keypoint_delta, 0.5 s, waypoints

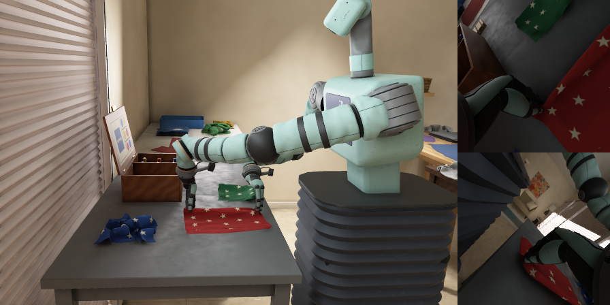R 111 449 1102, 3 93 -37, 8 -37 -93, 0, tips 15 35 106, 18 41 105, 7 42 107. L -109 450 1083, 3 93 -38, 8 -38 -92, 0, tips 12 -32 105, 20 -40 105, 3 -39 106. Base. Camera 478, 1 24 97, 100 -3 0

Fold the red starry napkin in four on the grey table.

R500500499499500500499500500t500524490i499486493m497489494 L500500498501500501500500502t503479491i496511494m501507496 B500500500
